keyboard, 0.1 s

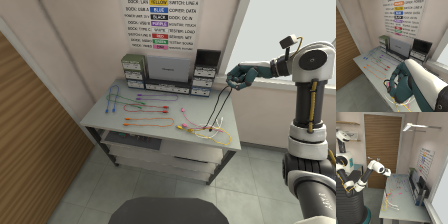R 231 302 412, -60 79 -16, -26 0 97, 0, tips 17 39 107, 19 51 109, 7 45 63, -10 43 56, -22 42 51. Base. Head 1 46. Camera 1499, 0 73 68, 100 0 0

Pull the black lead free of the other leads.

> d1 r1 w4
